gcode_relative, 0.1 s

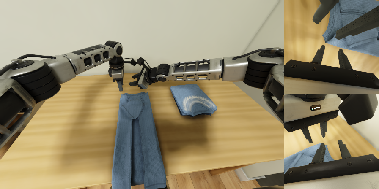R 594 -13 903, 55 64 -54, 83 -45 33, 40. L 581 55 878, 0 -1 -100, -100 2 0, 40. Base. Head -7 45. Camera 121 -10 1254, 71 -9 -70, -12 -99 0

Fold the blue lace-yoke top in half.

T1 G91 G1 X10.8 Y-9.9 Z-5.0 A-5.4 B0.3 C-1.2 S39.9
